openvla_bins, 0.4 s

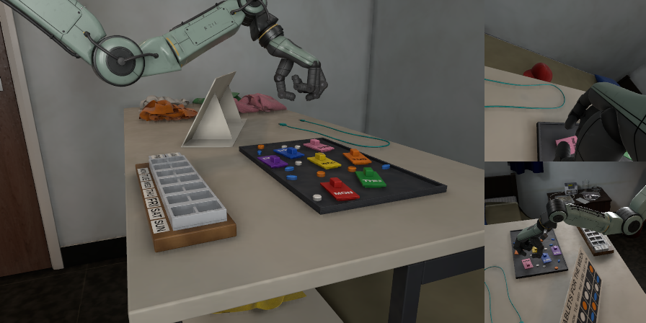R 149 -153 902, 3 96 29, 96 5 -26, 12, tips 22 34 129, 24 78 131, 8 52 90, -13 48 80. Base. Camera 230, -3 -96 -29

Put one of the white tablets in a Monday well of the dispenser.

126 133 123 129 139 133 27 128 128 128 128 128 128 128 128 128 128 128 128 128 128 128
